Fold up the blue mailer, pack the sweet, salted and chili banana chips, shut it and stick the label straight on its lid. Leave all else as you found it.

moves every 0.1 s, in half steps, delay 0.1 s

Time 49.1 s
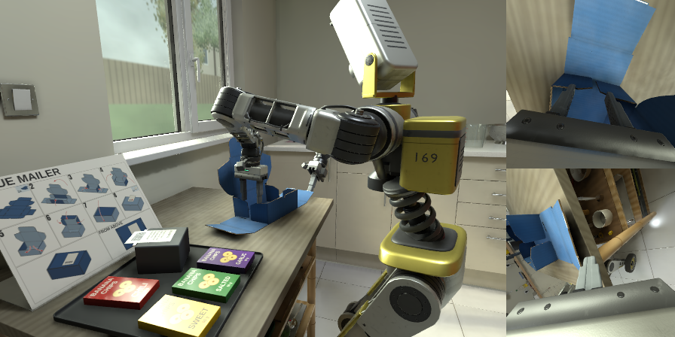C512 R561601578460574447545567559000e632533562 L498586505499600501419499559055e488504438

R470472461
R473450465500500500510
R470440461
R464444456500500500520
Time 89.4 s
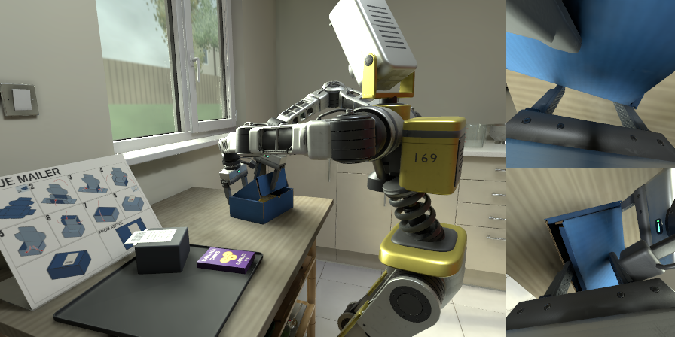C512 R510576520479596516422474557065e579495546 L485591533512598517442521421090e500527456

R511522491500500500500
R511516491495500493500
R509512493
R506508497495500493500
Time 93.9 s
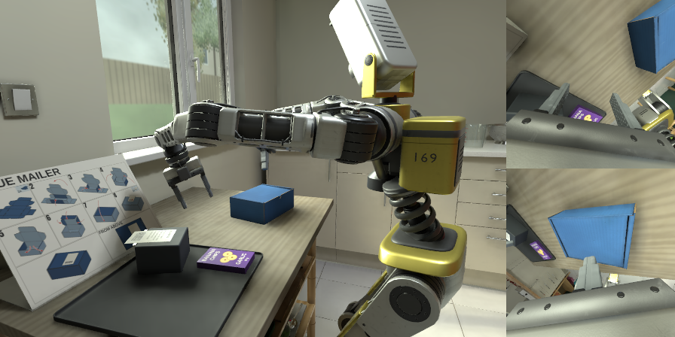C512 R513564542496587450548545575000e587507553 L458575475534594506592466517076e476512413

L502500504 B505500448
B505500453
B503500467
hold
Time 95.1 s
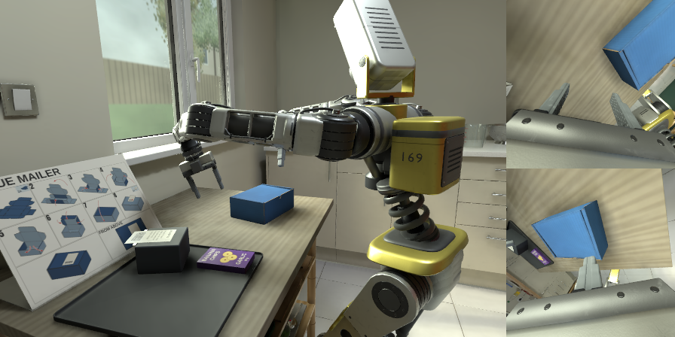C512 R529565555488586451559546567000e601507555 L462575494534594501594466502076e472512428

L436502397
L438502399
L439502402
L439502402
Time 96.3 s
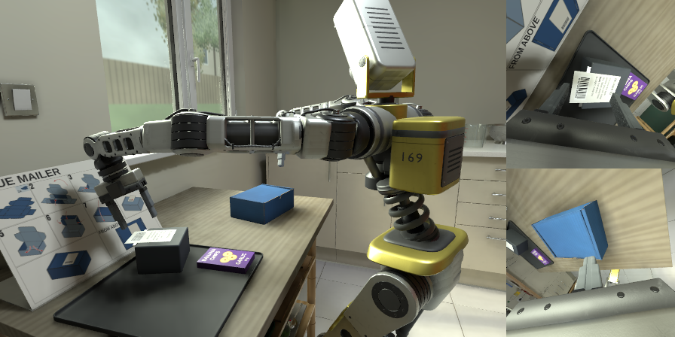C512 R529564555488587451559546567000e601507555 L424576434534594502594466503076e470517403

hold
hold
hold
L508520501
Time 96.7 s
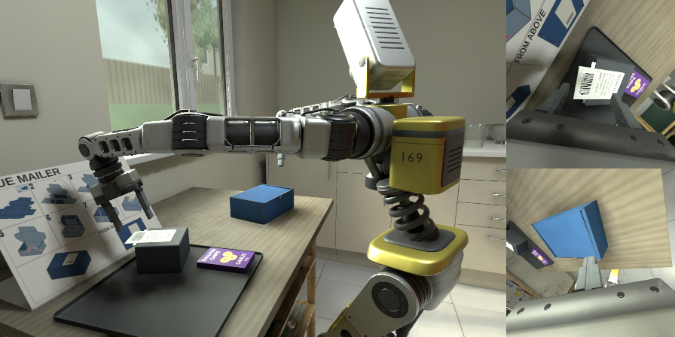C512 R529564555488587451559546567000e601507555 L423576433534594501594466503076e470517403

L514540499
L518550498
L518544500
L518522500
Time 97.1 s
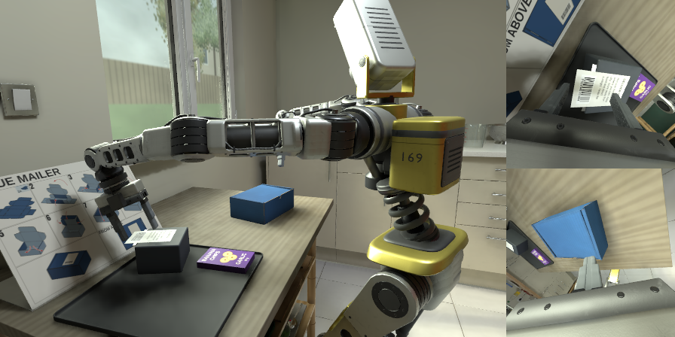C512 R529564555488587451559546567000e601507555 L426584433534594501594466503076e470519400

L516496500e502490484
L512480499
L512474501500502500485
L512476501
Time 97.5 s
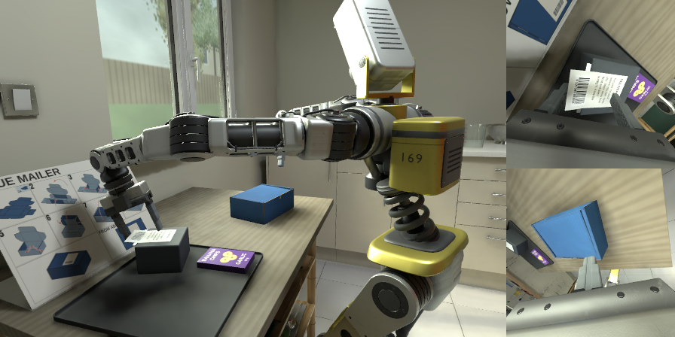C512 R529565555488586451559546567000e601507555 L429583433533594501594467503073e471518396

L504482500500500498465
L486496499
L476506500
L482506500
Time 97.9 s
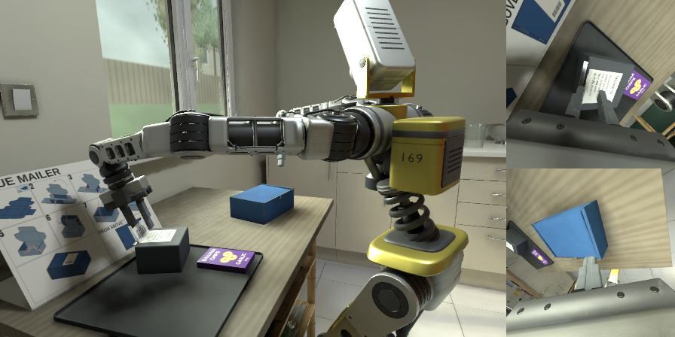C512 R529564555488587451559546567000e601507555 L428580433534594501594466502026e471517396

L492502501
hold
L500500500500500500474
hold
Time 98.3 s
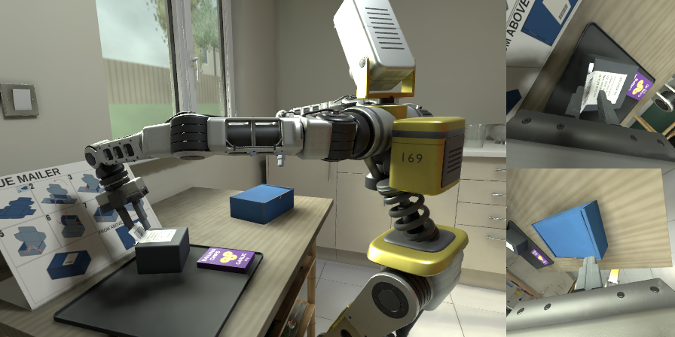C512 R529564555488587451559546567000e601507555 L426581433534594501594466502018e471518400

hold
hold
L502496500
L508480501
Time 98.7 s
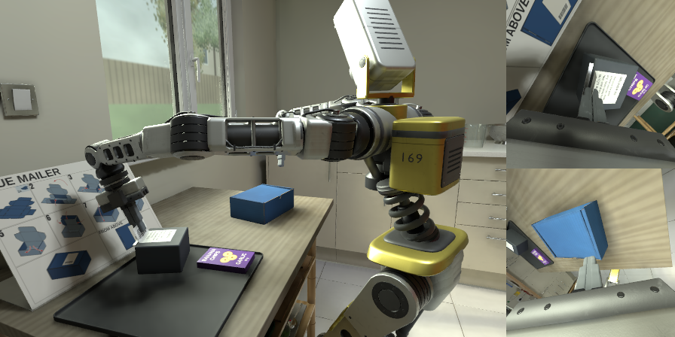C512 R529565555488587451559546567000e601507555 L427581433534594501594466502000e471518399

L518462500
L528450501
L528446501
L526446501
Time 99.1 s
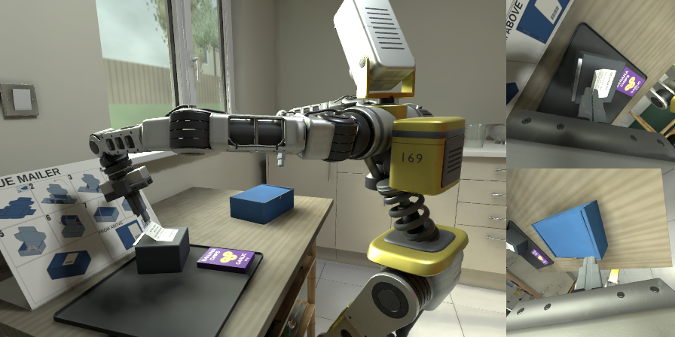C512 R529564555488586451559546567000e601507555 L430573433534594501594466502000e472515394

L526448501
L526448501
L526452501
L516468502
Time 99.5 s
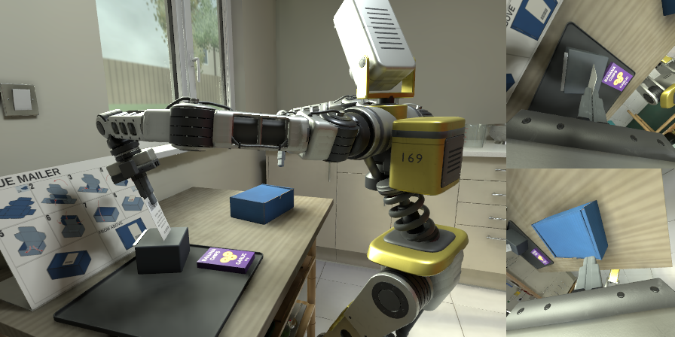C512 R529564555488586451559546567000e601507555 L437560433534594501594466502000e474512387

L506488501
hold
hold
hold
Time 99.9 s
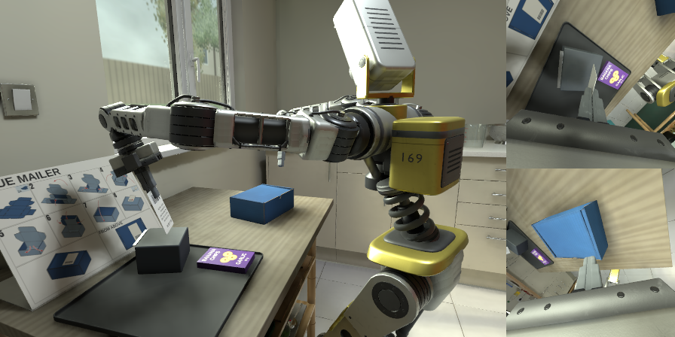C512 R529565555488586451559546567000e601507555 L437558433534594501594466502000e474511387

R469518489 L525498537500538500500
R440538478 L549498571500576500500e487480549
R424550472 L560500588500592500500e486474565
R432544475 L558498586500592500500
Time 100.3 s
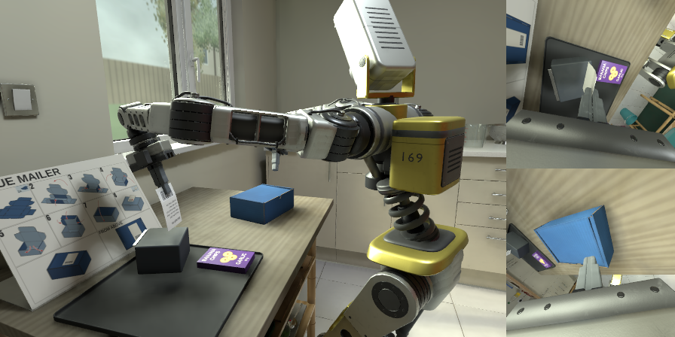C512 R518571552488586451559546566000e590512550 L446558445531594486586466462000e472508396

R457526484 L558498586500592500500
R484510494 L558498586500592500500
L560498586500592498500
L558496586502592498500e506474579
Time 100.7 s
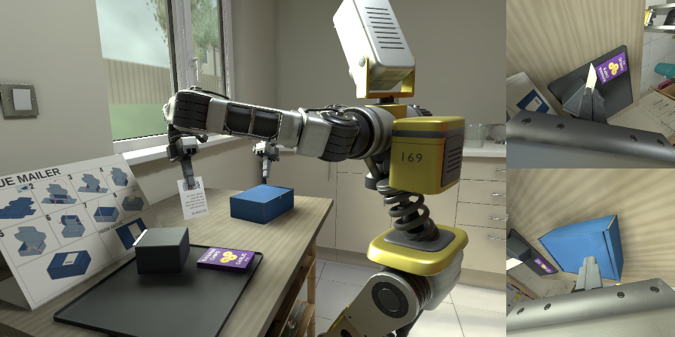C512 R513575549488586451559546567000e584516547 L457558462518594470549465420000e471505408

L558498586502592500500e514466580
L558498586502590500500e518470578
L558498586500590500500e519486576
L556498588500592500500e521490572
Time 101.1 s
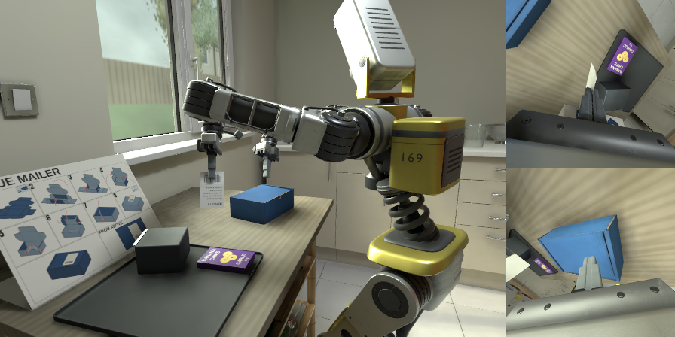C512 R513575549488587451559546567000e585516547 L469557480495594466487465407000e474500425

L556500586500592500500
R500500500 L558498586502592498500
L558498586502592498500
L556498586502590500500
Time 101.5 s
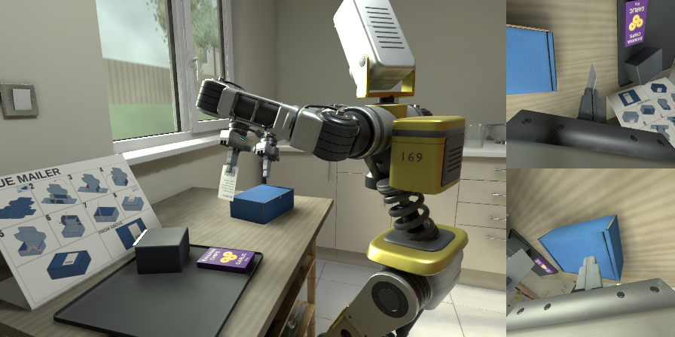C512 R513574549488587451559546567000e585516547 L483557501473594479425466443000e480498443

L558498586500590500500
L558498586500592500500
L558498588502592498500
L556498586502592498500
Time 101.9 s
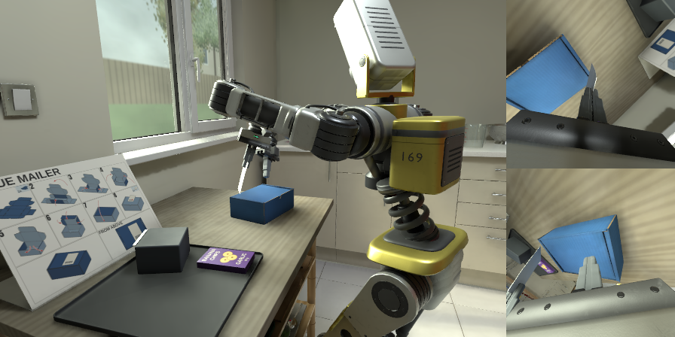C512 R513574549488587451559546567000e585516547 L495557517466594498406466495000e485498451

L556498586500592500500e527502535
L552500580500584500500
L533498551502554500500
L512500519
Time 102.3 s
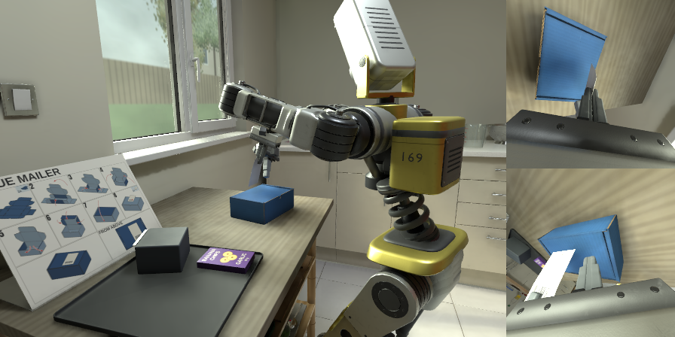C512 R513574549488587451559546567000e585516547 L506556535471594518421466551000e491499459

hold
L500500498500500500500
hold
L498500500
L498504500
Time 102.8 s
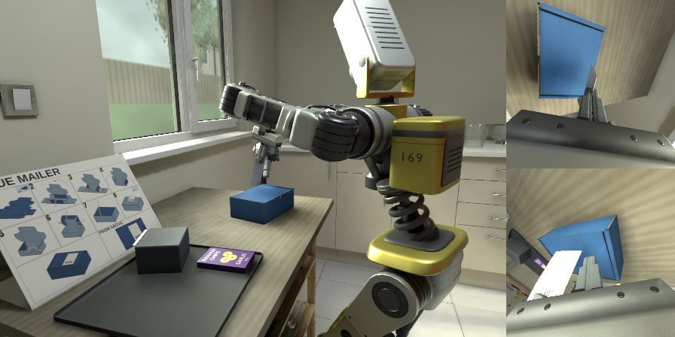C512 R513574549488587451559546567000e585516547 L507556536472594520423466554000e491499460

L502530498
L509554495
L526560482
R496500496 L543552472
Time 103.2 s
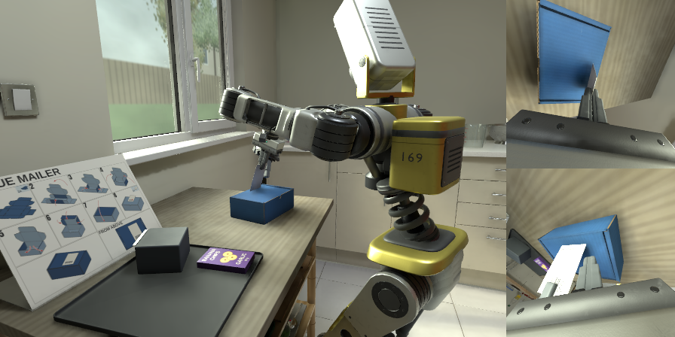C512 R513574549488587451559546567000e585516547 L508564535472594520423466554000e491502460

R477504472 L543552470
R459510448 L535552475
R460526442 L522552484
R470540453 L513548491
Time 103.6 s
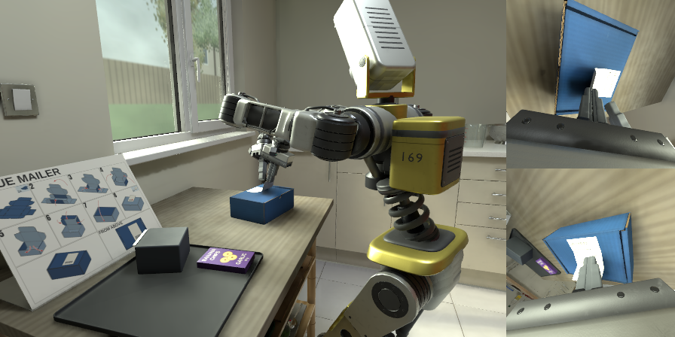C512 R506577541488587451559545567000e580517544 L517576529472594520423466554000e490507462

R486542475 L506530497
R495534491
R500518500
L500498500500502500530
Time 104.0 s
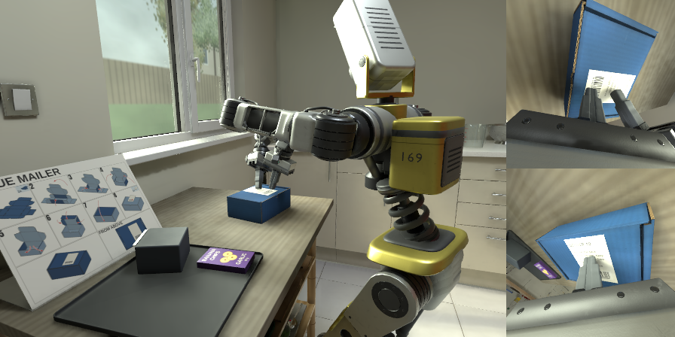C512 R505583537488586451559546567000e578520542 L518580528472594520423466554000e490509462

hold
hold
hold
R500506500 L498494498
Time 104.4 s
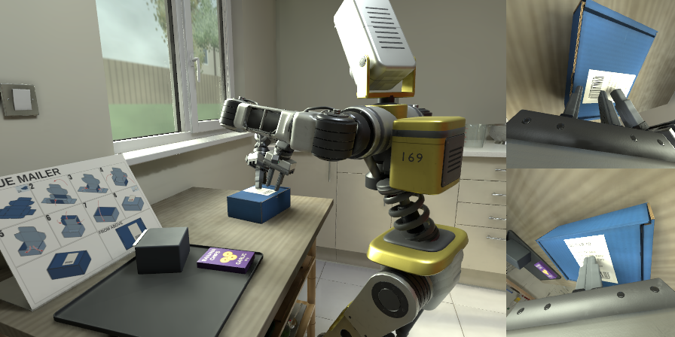C512 R505583537488586451559546567000e578520542 L518580528472594520424466555030e490509462

R502492498 L502460482
R506480497 L500428462
R528482481 L476432433
R550498465 L450454415
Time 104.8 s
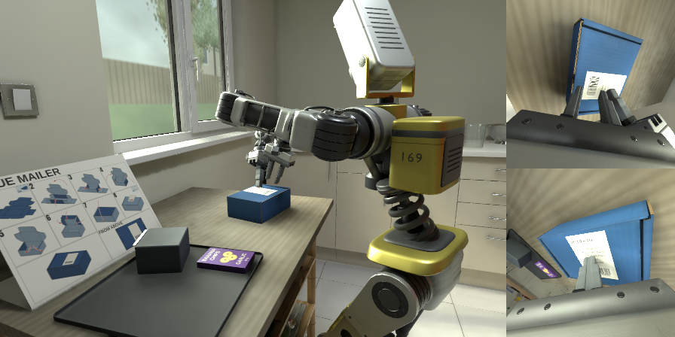C512 R506581536488587451559546567000e579519543 L517570522472594520424465555030e488504458

R543516470 L456476435
R519524488 L480492474
R504520498
hold
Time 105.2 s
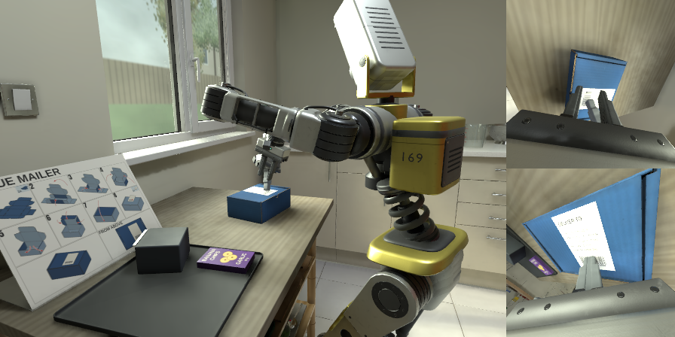C512 R513583531488586451559546567000e588516549 L510566512472594520424466555030e481501445

R502496502
R504480500e504482500
R524480484e525470512 Le504492500
R550494465e548472523
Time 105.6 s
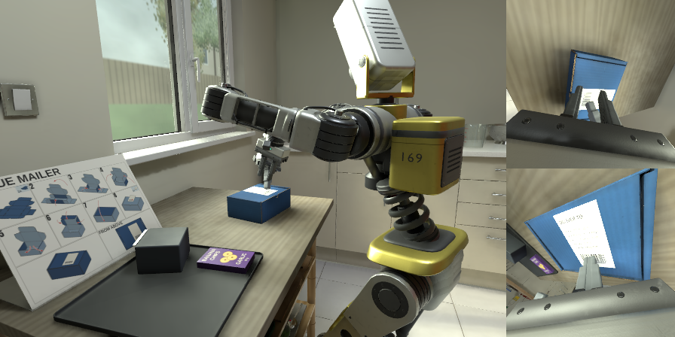C512 R515581530488587451559546567000e590513550 L510566512472594520424466555030e481500446

R545514468e538486518
R519528488
R502524498
R498508500
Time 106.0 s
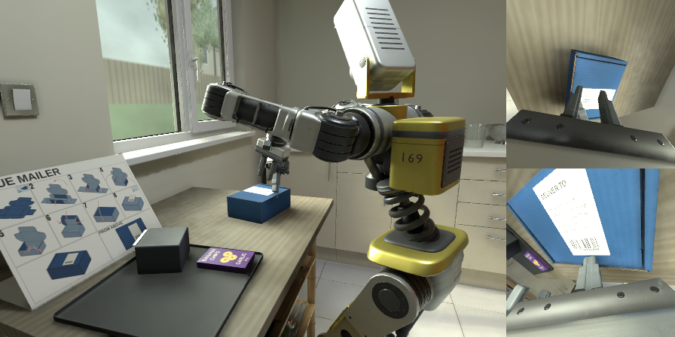C512 R520584526488586451559546567000e595512553 L510566512472594520424466555030e481500446

R498490500
R500466502500500500515
R502436516
R508416537500500500517
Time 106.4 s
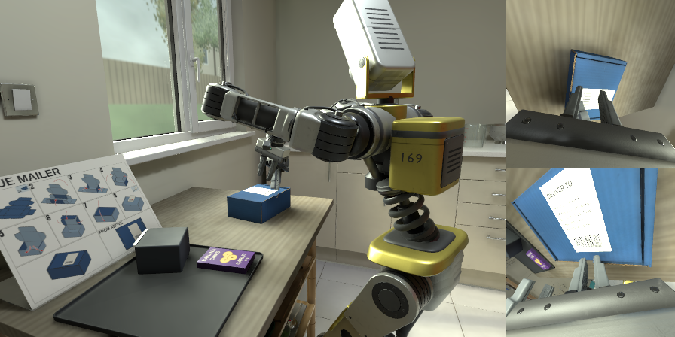C512 R521577527488586451559546567015e596509553 L510566512472594520424466555030e481500446

R511410549
R513412552
R509440535
hold
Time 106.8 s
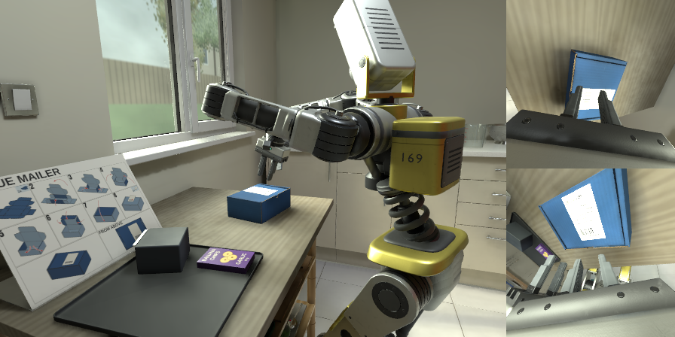C512 R523561537488587451559546566030e600503553 L510566512472594520424466555030e481500446

R500498500
hold
R498502500500500500489
R480522496
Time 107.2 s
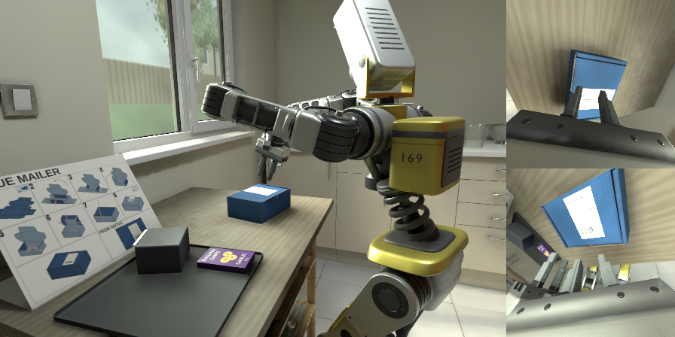C512 R523559537488586451559546566030e600502553 L510566512472594520424466555030e481500446

R459548490500498500484
R445564487
R443566488500500500494
R451568491
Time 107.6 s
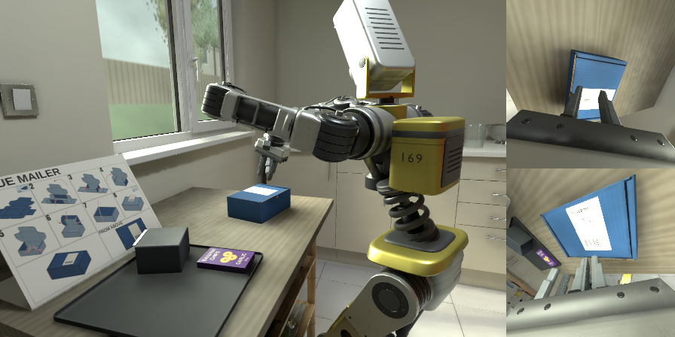C512 R514570535489586451559546567000e592508550 L510566512472594520424466555030e481500446

R461570492
R476560496502498502500
R490542499
R500522500500500500500
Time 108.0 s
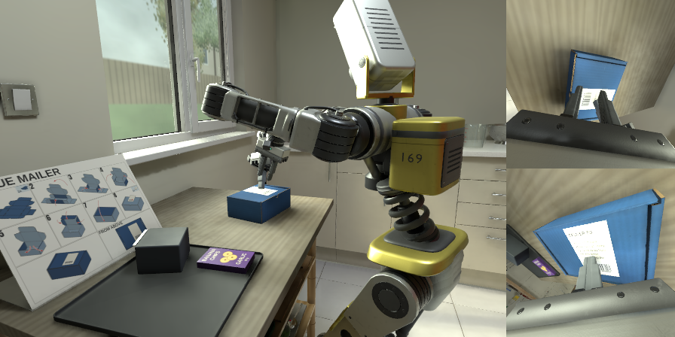C512 R507583534489586451558546568000e582519545 L510566512472594520424466555030e481500446

hold
R502512500
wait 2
R502494500
R506478497
